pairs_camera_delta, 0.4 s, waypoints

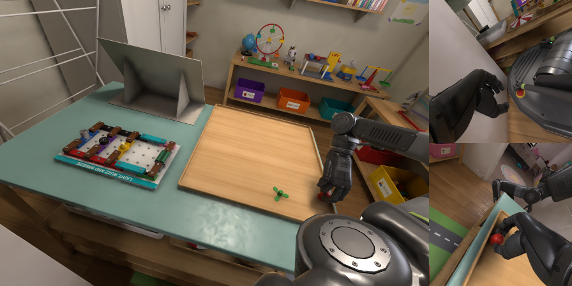R 360 161 577, -14 73 66, -21 63 -74, 21, tips 15 29 124, 24 65 125, 6 65 125, -10 40 62, -21 39 56. L -248 788 288, -5 63 77, 19 77 -61, 31, tips 15 -23 124, 21 -70 126, 4 -70 125, -12 -71 122, -28 -73 109. Base. Head -45 34. Camera 1244, 14 -73 -66

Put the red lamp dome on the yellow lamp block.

R: position x=-9 y=-24 z=-19 rotation rx=-0.1 ry=+0.8 rz=-0.1 grip=-15 thumb thumb_x=+2 thumb_y=+17 thumb_z=-5 index index_x=-2 index_y=-10 index_z=-3 middle middle_x=+0 middle_y=-7 middle_z=-3 ring ring_x=+0 ring_y=+1 ring_z=-5 little little_x=+0 little_y=+1 little_z=-3 | L: position x=+0 y=+0 z=+0 rotation rx=+0.0 ry=+0.1 rz=-0.1 grip=-1 thumb thumb_x=+0 thumb_y=+0 thumb_z=+0 index index_x=+0 index_y=+0 index_z=+0 middle middle_x=+0 middle_y=+0 middle_z=+0 little little_x=+0 little_y=-1 little_z=+0 | base forward=+0 left=+0 turn_left=+0.0
